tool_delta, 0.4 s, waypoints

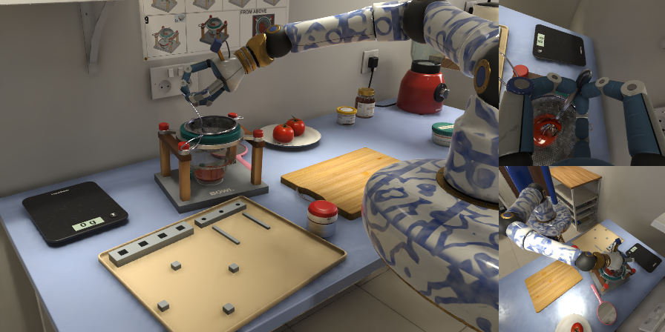R -144 294 1017, -84 47 -27, -30 0 95, 8, tips 0 -16 132, 5 5 132, -10 6 131. Base. Camera 526, 1 42 91, 100 -1 0

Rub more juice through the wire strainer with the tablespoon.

R503500516500500500492t500503498i497495496m500499499 B500500500
